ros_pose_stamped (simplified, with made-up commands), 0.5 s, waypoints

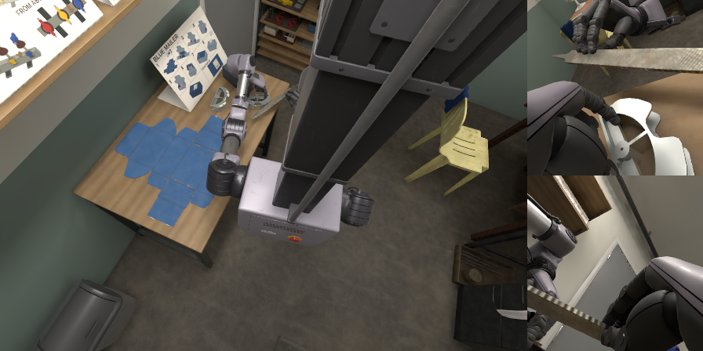R 666 63 903, 60 79 -10, 6 9 99, 0, tips 15 38 124, 21 52 125, 5 54 125, -12 56 122, -29 50 109. L 662 222 855, 1 0 -100, -28 96 0, 51, tips 16 -1 126, 25 -92 127, 5 -44 73, -11 -40 65, -27 -38 58. Base. Camera -300 98 1940, 43 -1 -90, 20 -97 10
right_pose: {position: {x: 0.6655, y: 0.0632, z: 0.9034}, orientation: {x: 0.234, y: 0.704, z: 0.635, w: 0.216}}
right_gripper: {position: 0.0000}
right_thumb: {thumb_x: 0.0147, thumb_y: 0.0383, thumb_z: 0.1238}
right_index: {index_x: 0.0209, index_y: 0.0520, index_z: 0.1248}
right_middle: {middle_x: 0.0050, middle_y: 0.0542, middle_z: 0.1252}
right_ring: {ring_x: -0.0116, ring_y: 0.0565, ring_z: 0.1218}
right_little: {little_x: -0.0286, little_y: 0.0496, little_z: 0.1094}
left_pose: {position: {x: 0.6623, y: 0.2216, z: 0.8554}, orientation: {x: -0.140, y: 0.990, z: -0.002, w: 0.004}}
left_gripper: {position: 0.0513}
left_thumb: {thumb_x: 0.0159, thumb_y: -0.0015, thumb_z: 0.1260}
left_index: {index_x: 0.0246, index_y: -0.0921, index_z: 0.1266}
left_middle: {middle_x: 0.0050, middle_y: -0.0435, middle_z: 0.0727}
left_ring: {ring_x: -0.0114, ring_y: -0.0405, ring_z: 0.0652}
left_little: {little_x: -0.0272, little_y: -0.0381, little_z: 0.0584}
base: {forward: 0.0000, left: 0.0000, turn_left: 0.000}

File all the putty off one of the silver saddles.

right_pose: {position: {x: 0.6646, y: 0.0634, z: 0.9037}, orientation: {x: 0.236, y: 0.703, z: 0.636, w: 0.213}}
right_thumb: {thumb_x: 0.0229, thumb_y: 0.0741, thumb_z: 0.1046}
right_index: {index_x: 0.0189, index_y: 0.0332, index_z: 0.1152}
right_middle: {middle_x: 0.0050, middle_y: 0.0415, middle_z: 0.1182}
right_ring: {ring_x: -0.0116, ring_y: 0.0488, ring_z: 0.1185}
right_little: {little_x: -0.0288, little_y: 0.0500, little_z: 0.1094}
left_pose: {position: {x: 0.6352, y: 0.2421, z: 0.8438}, orientation: {x: -0.172, y: 0.985, z: -0.018, w: 0.000}}
left_gripper: {position: 0.0605}
left_thumb: {thumb_x: 0.0151, thumb_y: 0.0043, thumb_z: 0.1246}
left_index: {index_x: 0.0248, index_y: -0.0968, index_z: 0.1264}
left_middle: {middle_x: 0.0050, middle_y: -0.0435, middle_z: 0.0728}
left_ring: {ring_x: -0.0114, ring_y: -0.0405, ring_z: 0.0653}
left_little: {little_x: -0.0272, little_y: -0.0381, little_z: 0.0585}
base: {forward: 0.0000, left: 0.0001, turn_left: 0.000}
